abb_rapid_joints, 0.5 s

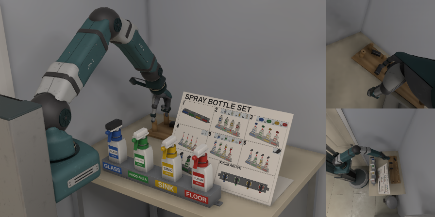R joints -9 53 83 14 11, 709 128 136, -12 10 -99, 99 0 -12, 51, tips 15 2 124, 15 92 125, 6 44 74. Torso joints 744. Base. Camera -714 -945 889, 74 55 -38, 58 -81 -4
MoveAbsJ [-9.3,53.0,82.7,13.5,11.3], vmax, fine, tool0;
g_MoveTo 50.7;
Set_thumb [15.4,2.1,124.4];
Set_index [15.5,91.9,125.1];
Set_middle [6.1,43.7,74.2];
Set_torso [743.5];
Set_base [0.0,0.0,0.0];

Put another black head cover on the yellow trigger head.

MoveAbsJ [-6.9,68.9,61.7,12.1,9.1], vmax, fine, tool0;
g_MoveTo 50.5;
Set_thumb [15.9,1.3,124.4];
Set_index [15.5,91.8,125.1];
Set_middle [6.1,43.6,73.8];
